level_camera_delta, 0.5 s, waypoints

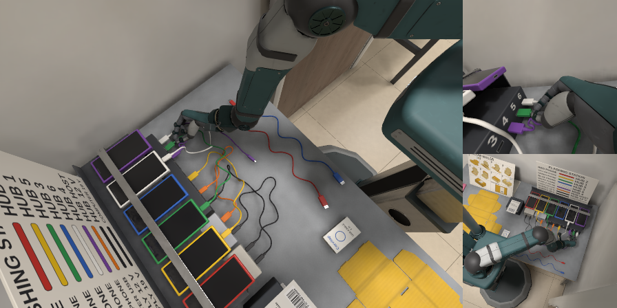R -201 683 275, -66 56 -51, -57 7 82, 0, tips 16 40 122, 17 54 123, 6 44 73. Base. Camera 719, -5 95 31, 100 5 0

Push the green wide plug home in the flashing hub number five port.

R499503500500500500500t499498501i500502501m500500495 B500500500
